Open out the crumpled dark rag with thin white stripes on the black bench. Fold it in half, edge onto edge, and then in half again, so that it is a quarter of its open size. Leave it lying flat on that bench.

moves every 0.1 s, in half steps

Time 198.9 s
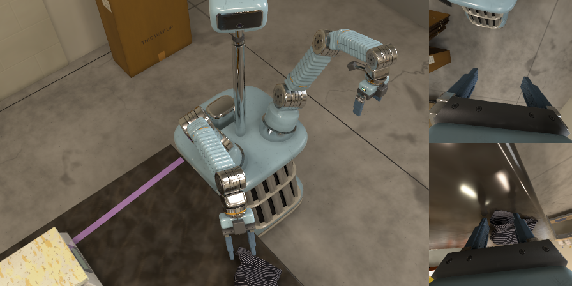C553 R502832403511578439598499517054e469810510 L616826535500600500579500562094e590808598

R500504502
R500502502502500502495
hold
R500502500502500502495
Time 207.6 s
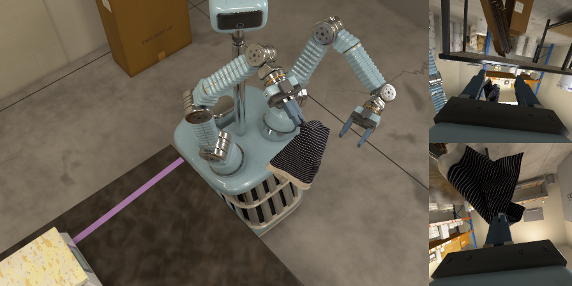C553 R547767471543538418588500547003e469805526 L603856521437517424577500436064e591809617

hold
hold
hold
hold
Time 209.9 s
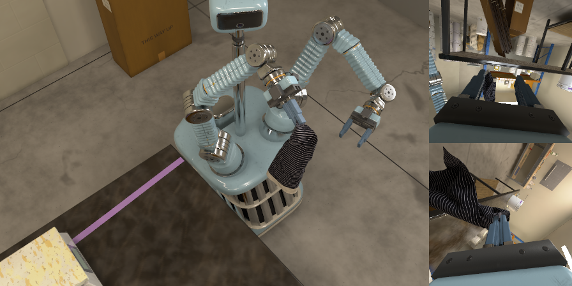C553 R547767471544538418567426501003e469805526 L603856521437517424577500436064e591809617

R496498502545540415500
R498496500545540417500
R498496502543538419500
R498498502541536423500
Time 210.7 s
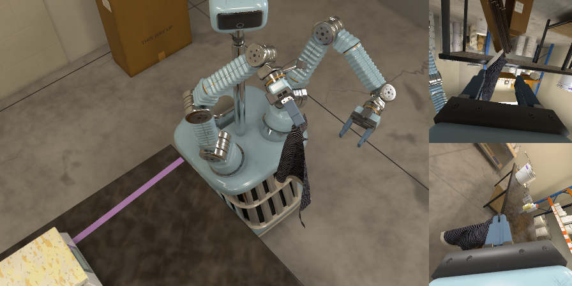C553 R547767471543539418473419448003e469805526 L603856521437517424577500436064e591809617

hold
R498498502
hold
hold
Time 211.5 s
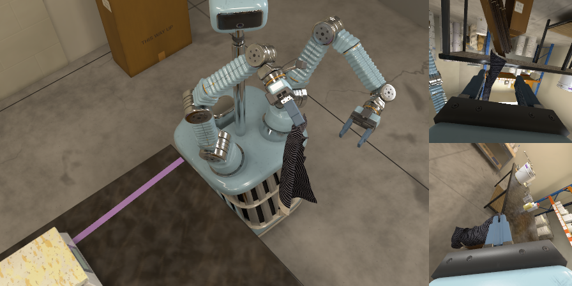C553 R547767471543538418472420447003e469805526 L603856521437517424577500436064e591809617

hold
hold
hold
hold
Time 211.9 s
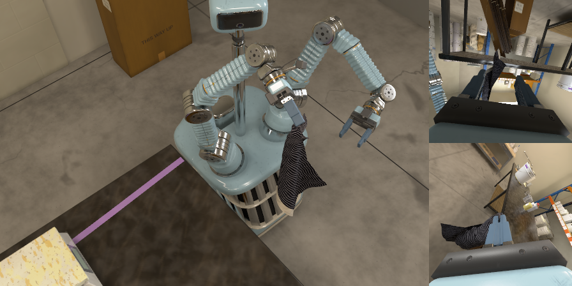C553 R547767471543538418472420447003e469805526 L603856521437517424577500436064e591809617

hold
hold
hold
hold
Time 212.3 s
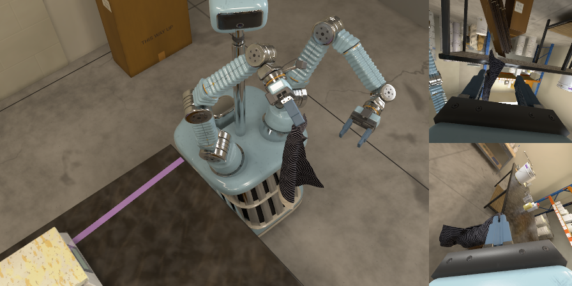C553 R547767471543538418472420447003e469805526 L603856521437517424577500436064e591809617

hold
hold
hold
hold
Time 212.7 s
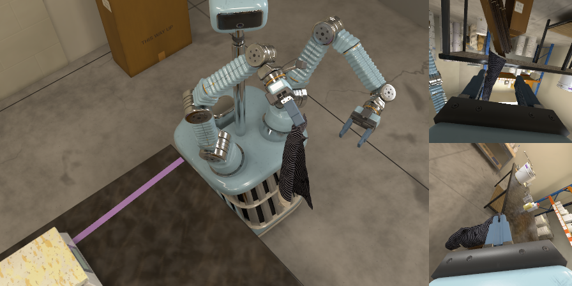C553 R547767471543538418472420447003e469805526 L603856521437517424577500436064e591809617

hold
hold
hold
hold
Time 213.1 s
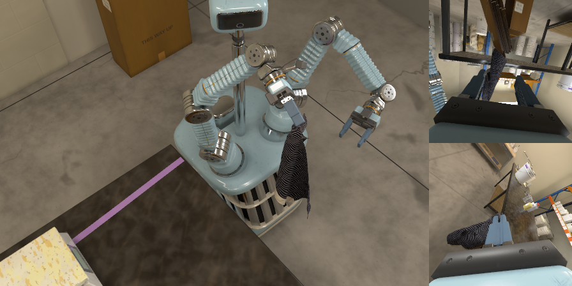C553 R547767471543538418472420447003e469805526 L603856521437517424577500436064e591809617

hold
hold
hold
hold
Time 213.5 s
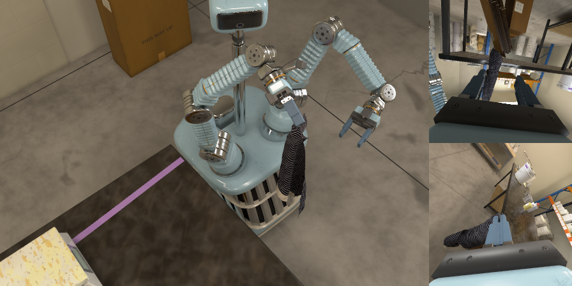C553 R547767471543538418472420447003e469805526 L603856521437517424577500436064e591809617

hold
hold
hold
hold
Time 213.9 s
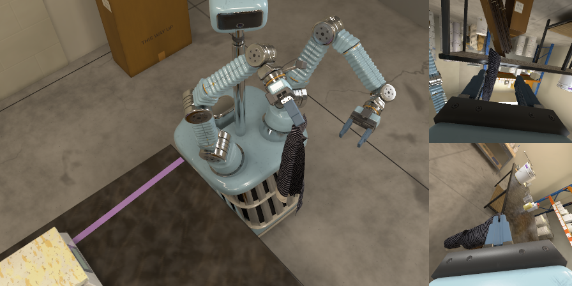C553 R547767471543538418472420447003e469805526 L603856521437517424577500436064e591809617

hold
hold
hold
hold
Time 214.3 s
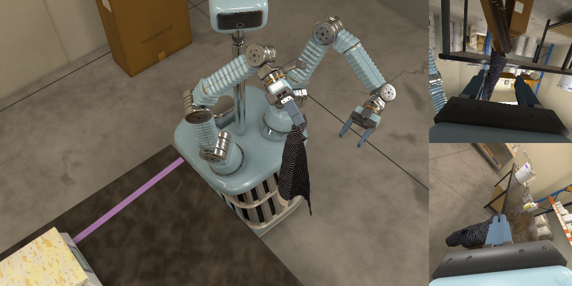C553 R547767471543538418472420447003e469805526 L603856521437517424577500436064e591809617

hold
hold
hold
hold
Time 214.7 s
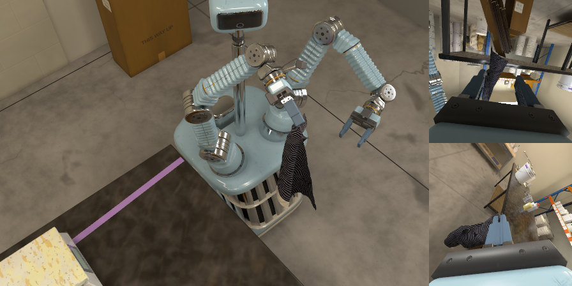C553 R547767471543538418472420447003e469805526 L603856521437517424577500436064e591809617

hold
hold
hold
hold
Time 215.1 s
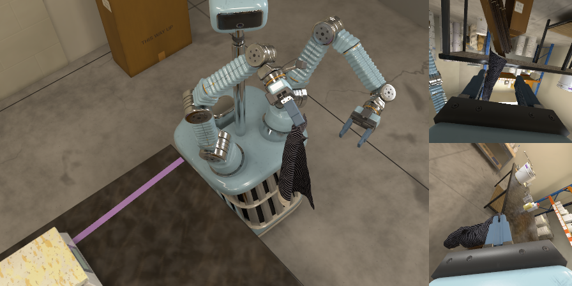C553 R547767471543538418472420447003e469805526 L603856521437517424577500436064e591809617

hold
hold
hold
hold
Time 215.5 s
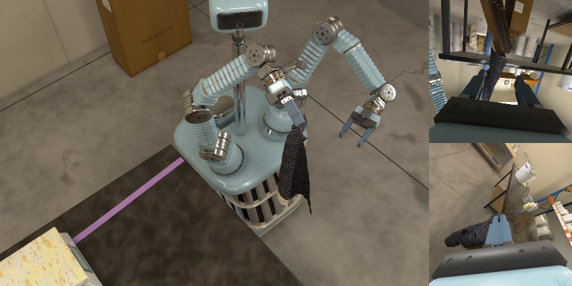C553 R547767471543538418472420447003e469805526 L603856521437517424577500436064e591809617

hold
hold
hold
hold
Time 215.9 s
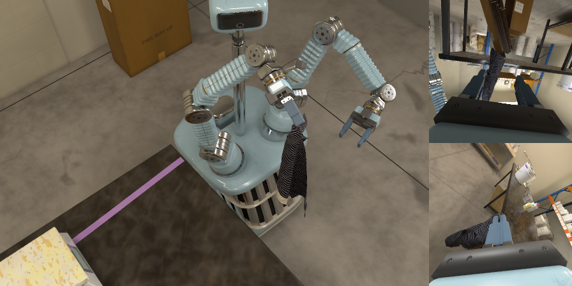C553 R547767471543538418472420447003e469805526 L603856521437517424577500436064e591809617

hold
hold
hold
hold
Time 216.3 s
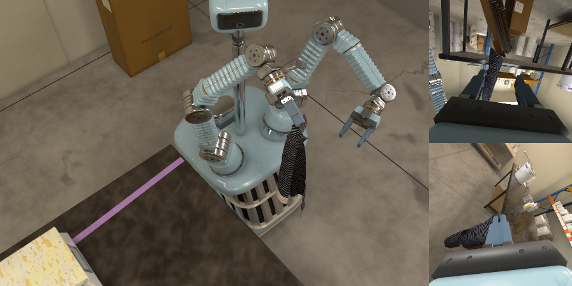C553 R547767471543538418472420447003e469805526 L603856521437517424577500436064e591809617

hold
hold
hold
hold
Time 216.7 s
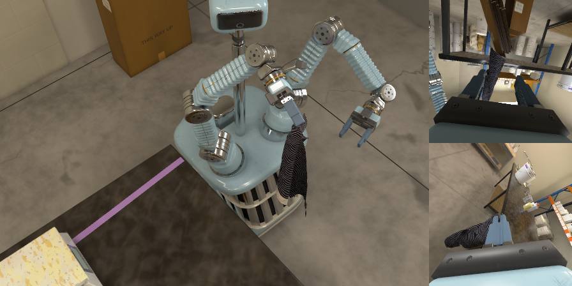C553 R547767471543538418472420447003e469805526 L603856521437517424577500436064e591809617

hold
hold
hold
hold
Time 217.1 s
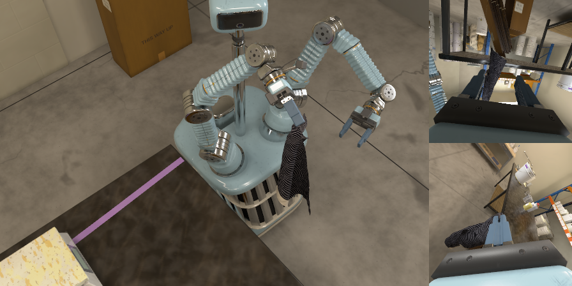C553 R547767471543538418472420447003e469805526 L603856521437517424577500436064e591809617

hold
hold
hold
hold
R498498502491492516500
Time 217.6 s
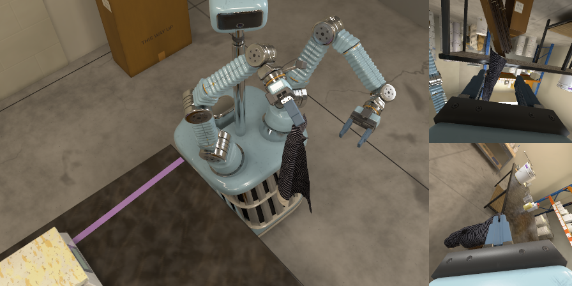C553 R547767471543538418472420447003e469805526 L603856521437517424577500436064e591809617

R498498502483484531500
R498498502474478547500
R498496500468474557500
R498496500464470565500
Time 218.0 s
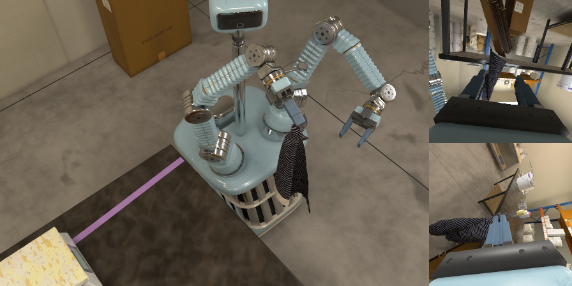C553 R547767471543538418503409459003e469805526 L603856521437517424577500436064e591809617

R498498502464468569500
R498498502462466571500
R498498502462464573500
R498496500462466573500
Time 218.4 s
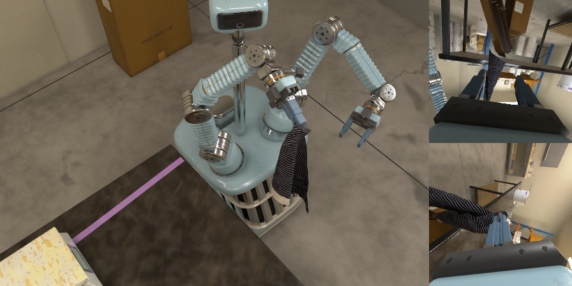C553 R547767471544538419552416488003e469805526 L603856521437517424577500436064e591809617

R498496502462466573500
R498496502462468569500
R496498502464470565500
R498498500468472559500
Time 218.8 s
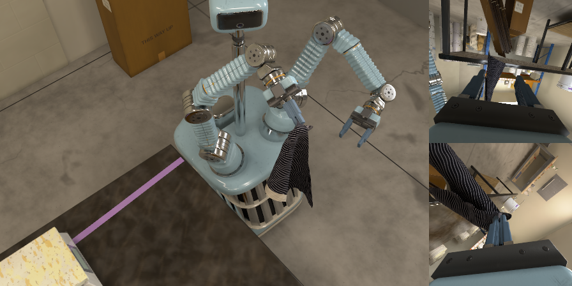C553 R547767471543538418584450521003e469805526 L603856521437517424577500436064e591809617

R498498500470474555500
R498496502474476549500
R498496502477480543500
R498496502481484533500
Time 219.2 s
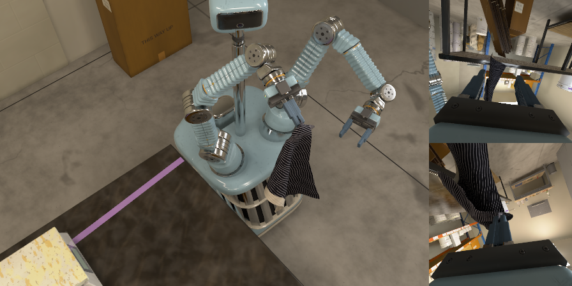C553 R547767471544538419590486542003e469805526 L603856521437517424577500436064e591809617

R498498502485488526500
hold
R498498502498498506500
hold
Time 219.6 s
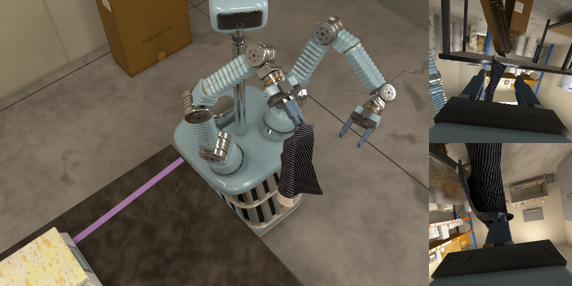C553 R547767471544538419588500547003e469805526 L603856521437517424577500436064e591809617

hold
hold
hold
hold
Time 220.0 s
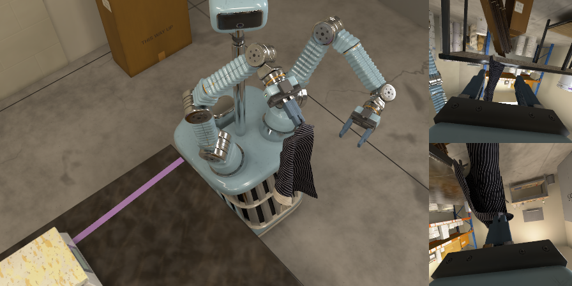C553 R547767471543539419588500547003e469805526 L603856521437517424577500436064e591809617

hold
hold
hold
hold
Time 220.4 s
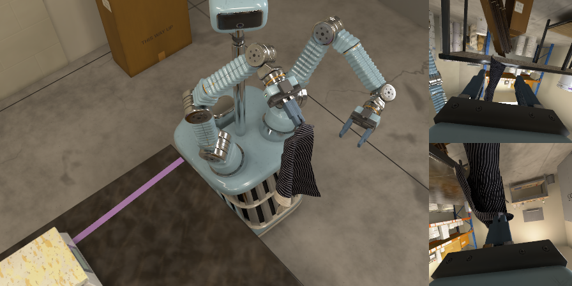C553 R547767471543539419588500547003e469805526 L603856521437517424577500436064e591809617

hold
hold
hold
hold
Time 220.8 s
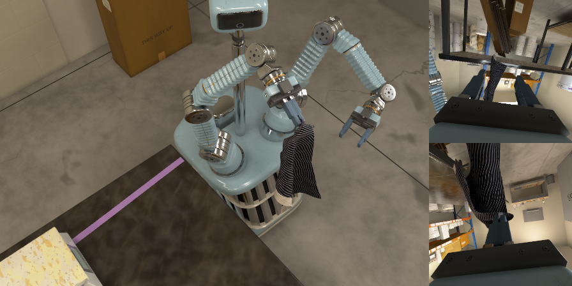C553 R547767471543539419588500547003e469805526 L603856521437517424577500436064e591809617

hold
hold
hold
hold
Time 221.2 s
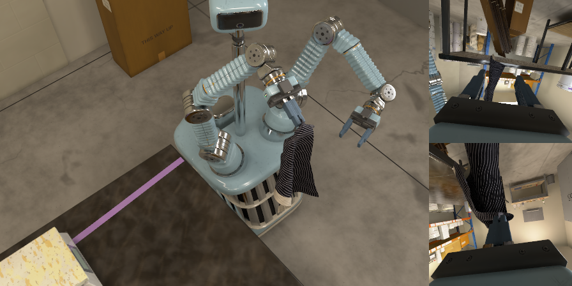C553 R547767471543539419588500547003e469805526 L603856521437517424577500436064e591809617

hold
hold
hold
hold
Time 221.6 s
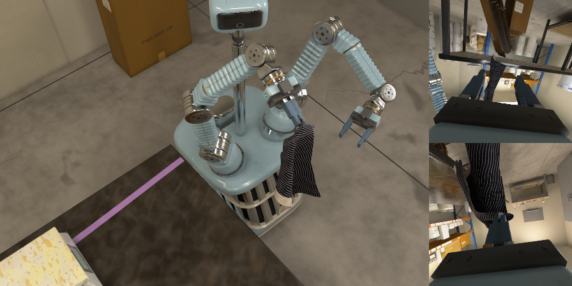C553 R547767471543539419588500547003e469805526 L603856521437517424577500436064e591809617

hold
hold
hold
hold
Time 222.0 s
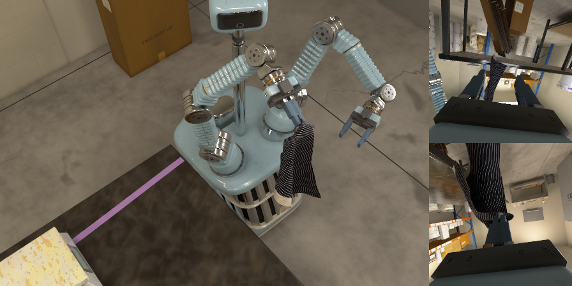C553 R547767471543539419588500547003e469805526 L603856521437517424577500436064e591809617

hold
hold
hold
hold
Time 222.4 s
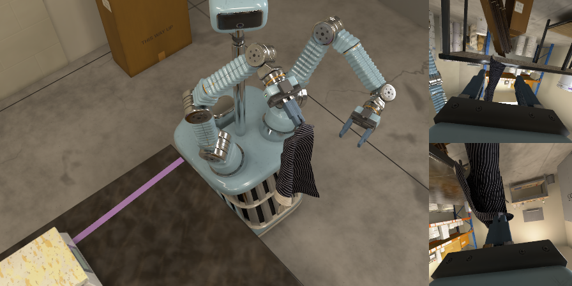C553 R547767471543539419588500547003e469805526 L603856521437517424577500436064e591809617

hold
hold
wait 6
R498496498498484500500
R496496496498468500500
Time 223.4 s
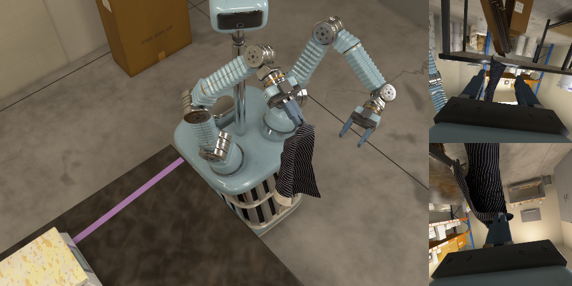C553 R547767471548538421585500552003e468805526 L603856521437517424577500436064e591809617

R492496496500460500500
R494496498500458500500
R496496498500460498500
R494496496500460498500
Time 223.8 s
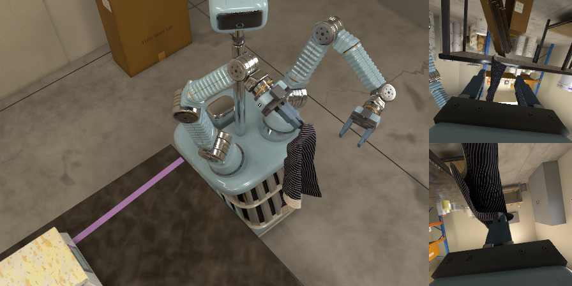C553 R546767470568538437568500573003e460806527 L603856521437517424577500436064e591809617

R494496498500460498500
R494496498498460500500
R494496498498460500500
R494496498500460500500
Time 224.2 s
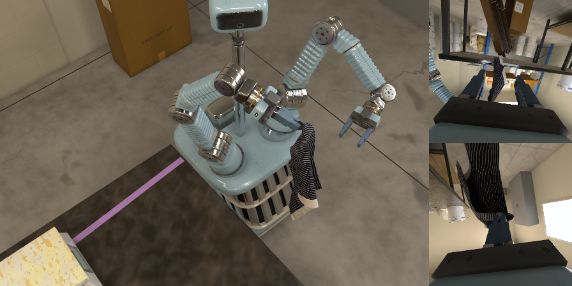C553 R545767469582538457546500589003e458807527 L603856521437517424577500436064e591809617

R496496498500460498500
R496498498500460500500
R496498498500460500500
R496496500500460500500
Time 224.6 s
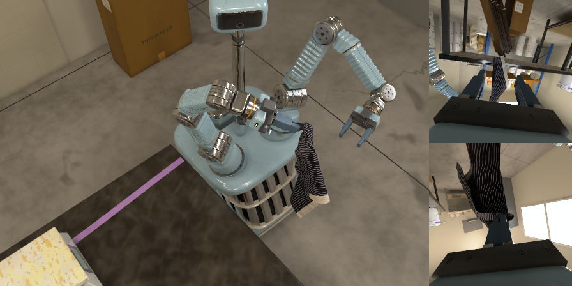C553 R544767468590538480521500598003e463807523 L603856521437517424577500436064e591809617

R496496500500462498500
R494496500500466498500
R494496500500472500500
R496496500500476500500
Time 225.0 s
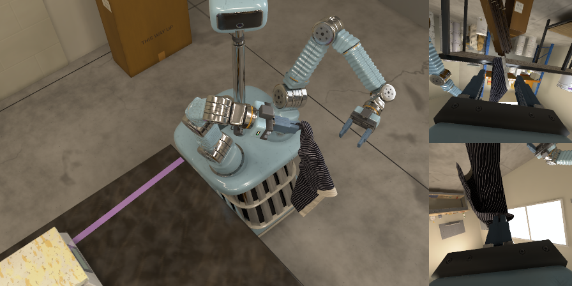C553 R543767468593537500500500600003e472808515 L603856521437517424577500436064e591809617

R500496500500480500500
R498498500500482500500
R498500500500488500500
hold
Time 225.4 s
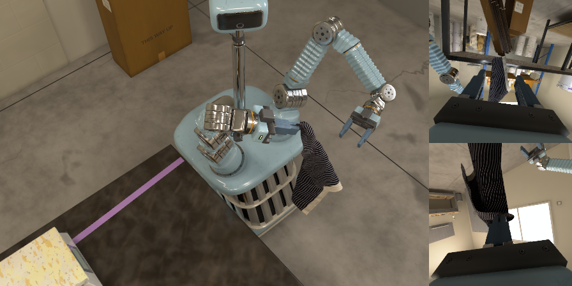C553 R543767467592537510490500599003e482812504 L603856520437517424577500436064e591809617

R498498504
hold
hold
hold
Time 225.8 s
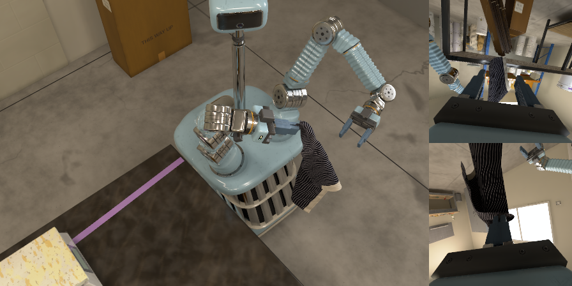C553 R543767467592537510489500599003e481812504 L603856521437517424577500436064e591809617

hold
hold
hold
hold
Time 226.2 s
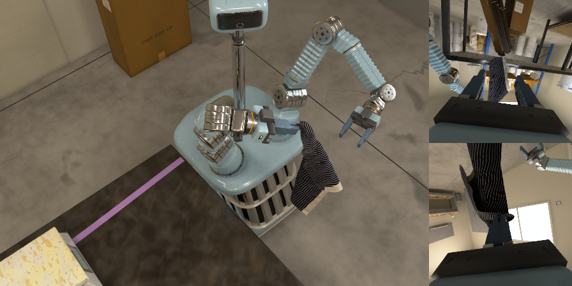C553 R543767467592537510489500599003e481812505 L603856521437517424577500436064e591809617

hold
hold
hold
hold
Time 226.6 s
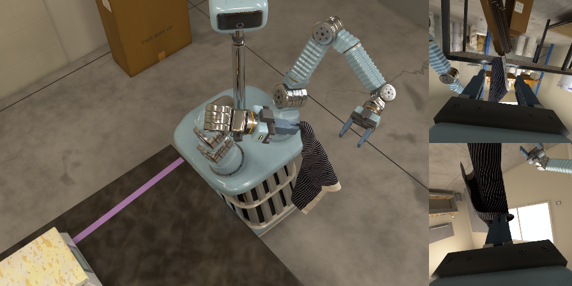C553 R543767467592537510489500599003e481812505 L603856521437517424577500436064e591809617

hold
hold
hold
hold
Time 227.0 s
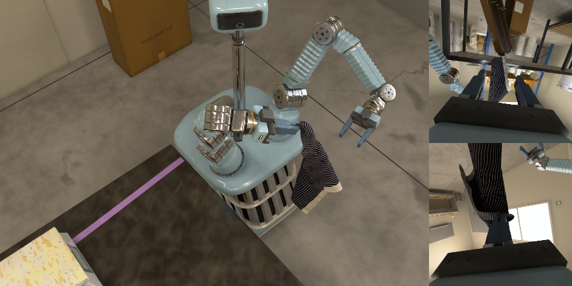C553 R543767467592537510489500599003e481812505 L603856521437517424577500436064e591809617

hold
hold
hold
hold
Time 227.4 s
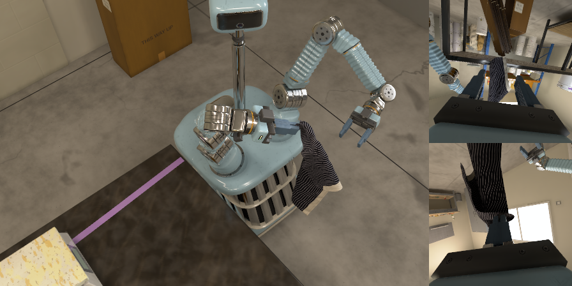C553 R543767467592537510489500599003e481812505 L603856521437517424577500436064e591809617

hold
hold
hold
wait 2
L494496496500502500500
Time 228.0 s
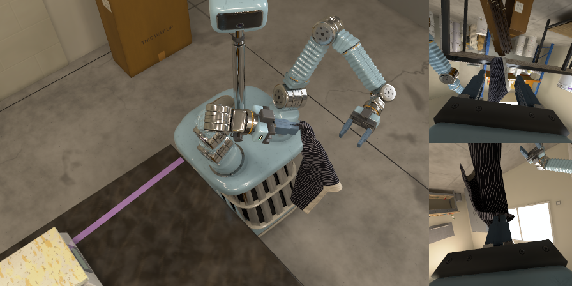C553 R543767467592537510489500599003e481812505 L603856521437517424577500436064e591809617

L469490473500504500500
L440482448500506500497
L420476431500508500500
L416476429500508500500
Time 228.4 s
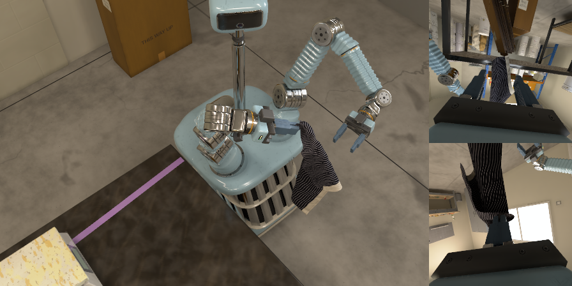C553 R543767467592537510490500599003e481812505 L594853512434517427574500433061e591808614

L416476429500508500500
L416474431500508500500
L418474431500508500500
L420476431500508502500
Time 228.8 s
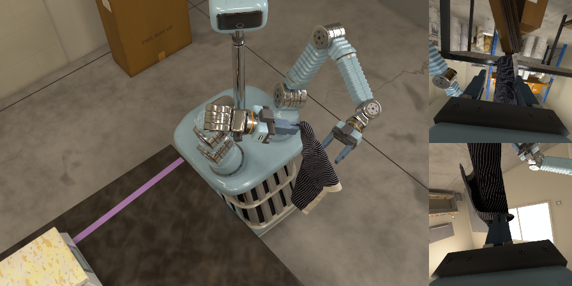C553 R543767467592537510490500599003e481812505 L578849498430518431570500429061e590807607

L426482437500506502500
L436488444
L444492452
L450494454
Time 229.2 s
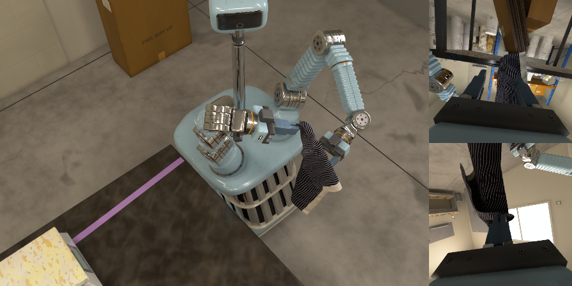C553 R543767467592537510490500599003e481812505 L565847486428517433568501427061e589807598

L451496458
L455496460500500500500
L471498475
hold
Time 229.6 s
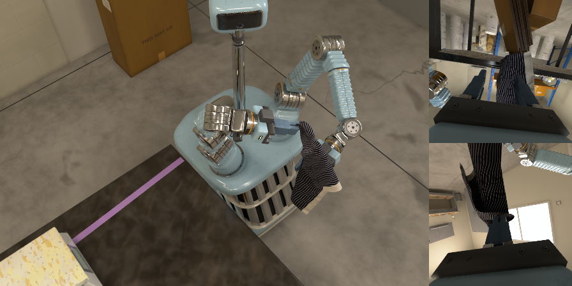C553 R543767467592537510490500599003e481812505 L556847478428518433568501427061e587808592

hold
L500496504498500500495
hold
L500496502500500500495
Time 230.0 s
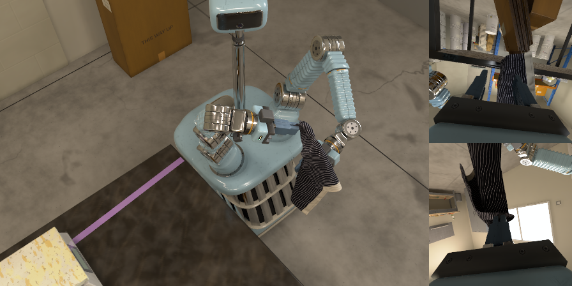C553 R543767467592537510490500599003e481812505 L556847478428517433568500427056e587808592

L500496502500500500495
hold
L500498502500500500495
hold
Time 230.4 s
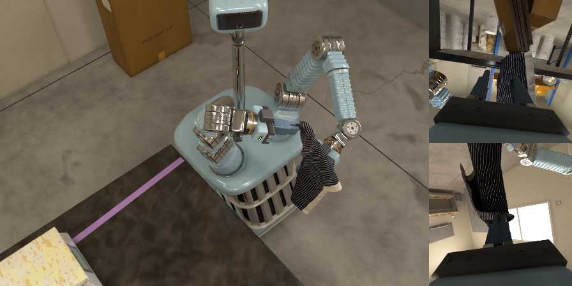C553 R543767467592537510490500599003e481812505 L556847478428517433568501427046e587808592

L500498502500500500495
hold
L500496502500500500495
hold
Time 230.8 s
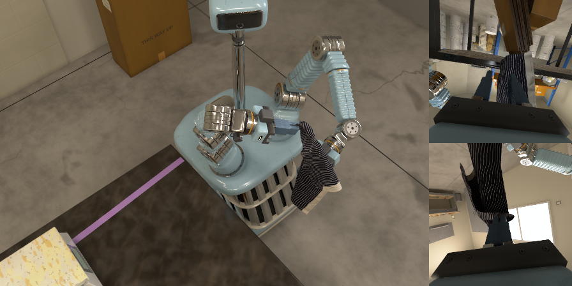C553 R543767467592537510489500599003e481812505 L556847478428517433568501427036e587808592

L500496502500500500494
hold
hold
L500498502500500500495
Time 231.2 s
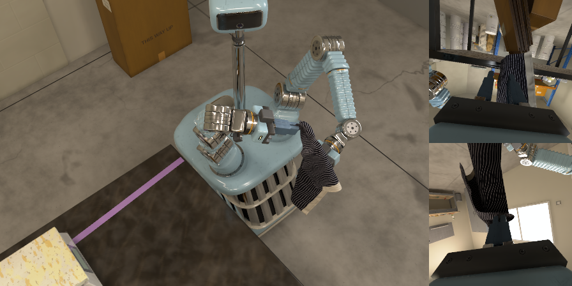C553 R543767467592537510489500599003e481812505 L556847478428517433568501427030e587808592

hold
L500498502500500500495
hold
L500496502498500500495
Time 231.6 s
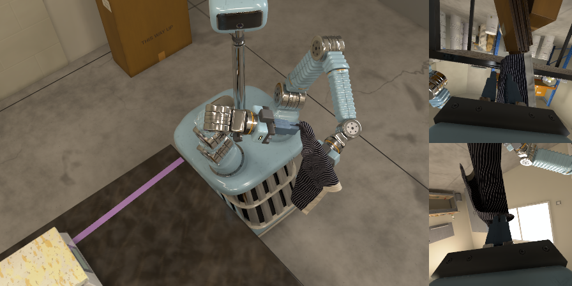C553 R543767467592537510490500599003e481812505 L556847478428517433568501427020e587808592

hold
L500496502500500500495
hold
L500496502500500500497
